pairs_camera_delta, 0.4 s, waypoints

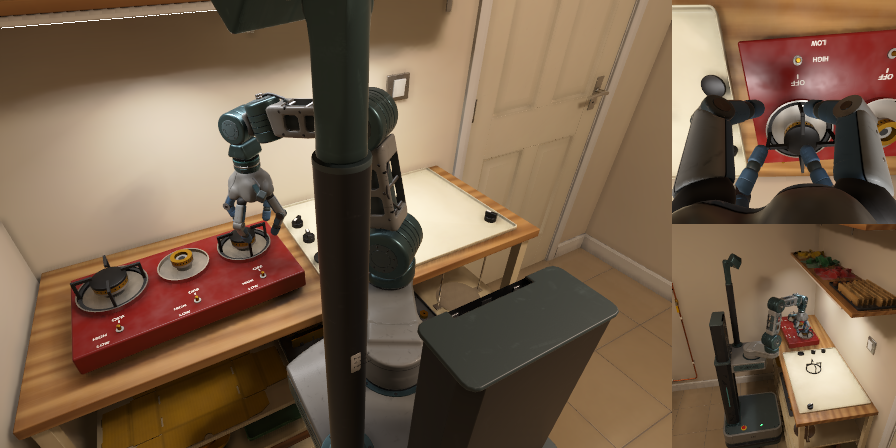R -197 4 990, 2 82 57, -94 -17 28, 75, tips 0 -47 157, 47 0 157, 0 47 157, -47 0 157. Base. Camera 711, -3 -82 -57

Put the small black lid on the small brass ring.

position x=+145 y=+17 z=+59 rotation rx=-0.1 ry=-0.9 rz=-1.2 grip=+1 thumb thumb_x=+0 thumb_y=+0 thumb_z=+0 index index_x=+0 index_y=+0 index_z=+0 middle middle_x=+0 middle_y=+0 middle_z=+0 ring ring_x=+0 ring_y=+0 ring_z=+0 | base forward=+0 left=+0 turn_left=+0.0
